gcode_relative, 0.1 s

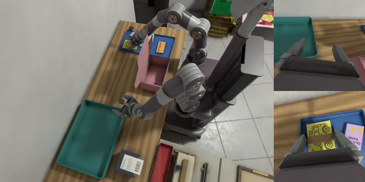R 577 -240 25, 67 4 -74, 6 -100 0, 94. L 428 312 172, 78 -21 -59, -27 -96 -2, 94. Base. Camera 143 567 1056, 22 -37 -90, -95 -31 -11

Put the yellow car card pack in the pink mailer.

G4 P0
